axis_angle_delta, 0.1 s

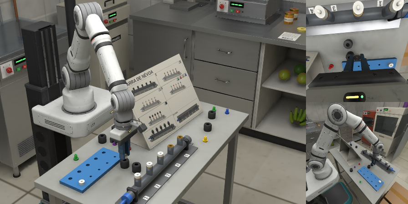R 508 -260 85, -1 0 -100, 0 -100 0, 20. Camera 1303 -1326 987, -47 75 -46, 85 53 -1

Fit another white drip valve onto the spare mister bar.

position: 3.6 4.4 1.4; rotation: 0.80 -0.59 -0.06 0.3; gripper: 1.5
